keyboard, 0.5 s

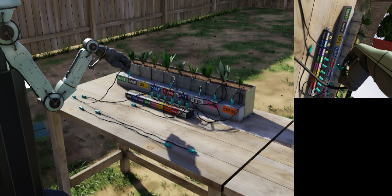R -103 551 1716, 81 51 -28, 18 23 96, 0, tips 21 41 128, 25 66 131, 8 54 75, -13 52 67. Base. Camera 760, -1 38 92, 100 3 0

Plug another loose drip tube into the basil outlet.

> d48 f63 w58 i12 q23 x1
